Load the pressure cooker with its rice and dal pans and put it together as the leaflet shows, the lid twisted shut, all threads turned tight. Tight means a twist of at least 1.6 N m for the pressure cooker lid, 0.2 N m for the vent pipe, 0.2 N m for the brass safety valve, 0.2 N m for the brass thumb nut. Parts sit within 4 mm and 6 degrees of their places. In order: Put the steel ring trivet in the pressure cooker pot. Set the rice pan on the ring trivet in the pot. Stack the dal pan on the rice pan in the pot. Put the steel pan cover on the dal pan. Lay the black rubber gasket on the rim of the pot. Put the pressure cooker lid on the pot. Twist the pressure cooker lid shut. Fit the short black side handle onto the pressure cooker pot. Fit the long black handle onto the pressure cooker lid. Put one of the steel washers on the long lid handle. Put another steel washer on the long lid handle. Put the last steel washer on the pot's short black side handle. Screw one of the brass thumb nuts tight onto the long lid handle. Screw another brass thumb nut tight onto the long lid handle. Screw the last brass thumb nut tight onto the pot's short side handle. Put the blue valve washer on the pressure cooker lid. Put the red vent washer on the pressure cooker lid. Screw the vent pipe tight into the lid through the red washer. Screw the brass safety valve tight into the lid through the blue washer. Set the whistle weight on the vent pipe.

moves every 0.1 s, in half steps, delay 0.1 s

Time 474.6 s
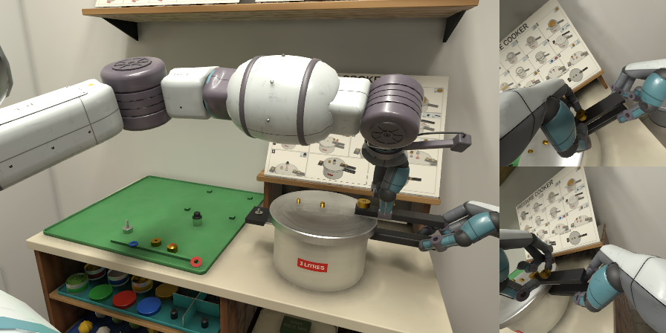C519 R589588396422557526532500595011t524536654i523579654m509555578e582576252 L570574401502600504468504405015t524465633i525414636m509445593e451519407

L524498537i501505499
L493500543i500501500
L465502524i500499500
L451500517e455490533
L452500521t497499500
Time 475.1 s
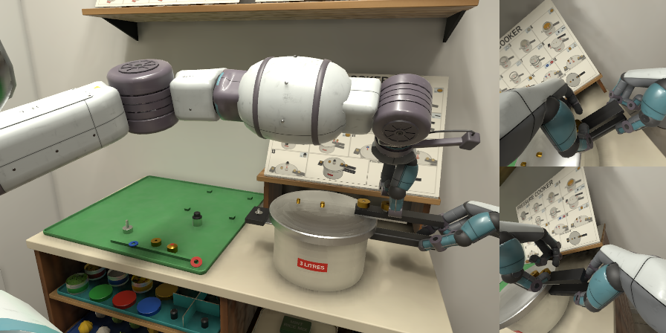C519 R589588396422557526532500595011t524536654i523580654m509555578e582576252 L570574405501600504467504406014t527467633i526419635m509445593e448520410

L461500500t496498500
L475502467t497498499
L506500459t500499500
L535500476t501500500
L549502481e545498465
